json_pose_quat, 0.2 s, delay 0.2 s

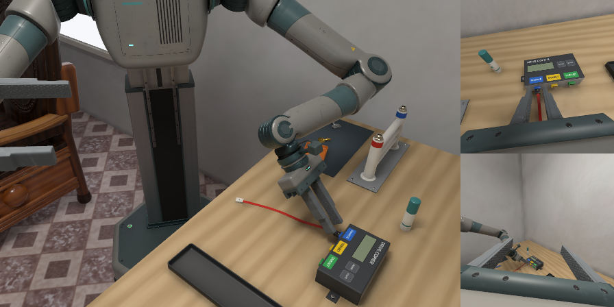R 691 -152 461, 4 100 -7, 99 -5 -15, 128. L 589 362 50, 51 44 -74, 65 -76 0, 28. Camera 1172 -12 728, -79 17 -59, 20 98 0
{"right": {"position": [0.691, -0.152, 0.461], "rotation": [0.508, -0.563, -0.468, -0.455], "gripper": 0.128}, "left": {"position": [0.589, 0.362, 0.050], "rotation": [0.126, -0.875, -0.323, -0.338], "gripper": 0.028}}

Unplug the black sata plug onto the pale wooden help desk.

{"right": {"rotation": [0.508, -0.562, -0.468, -0.455]}, "left": {"position": [0.595, 0.368, 0.040], "rotation": [0.125, -0.875, -0.323, -0.338]}}
